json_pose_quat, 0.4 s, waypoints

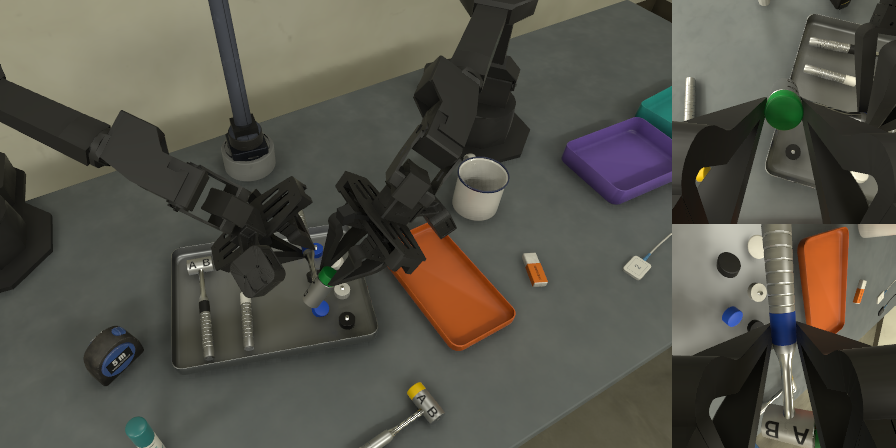R 348 10 140, 4 63 -78, 1 78 63, 15. L 419 26 174, 8 -63 -78, -100 -8 -4, 24. Camera 787 -103 717, -62 22 -76, 34 94 0
{"right": {"position": [0.348, 0.010, 0.140], "rotation": [0.016, 0.009, 0.943, 0.332], "gripper": 0.015}, "left": {"position": [0.419, 0.026, 0.174], "rotation": [0.214, 0.690, -0.642, 0.257], "gripper": 0.024}}

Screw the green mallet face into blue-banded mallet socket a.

{"right": {"position": [0.348, 0.010, 0.139], "rotation": [0.016, 0.008, 0.943, 0.331], "gripper": 0.005}, "left": {"position": [0.420, 0.027, 0.174], "rotation": [0.081, 0.345, -0.877, 0.323], "gripper": 0.014}}
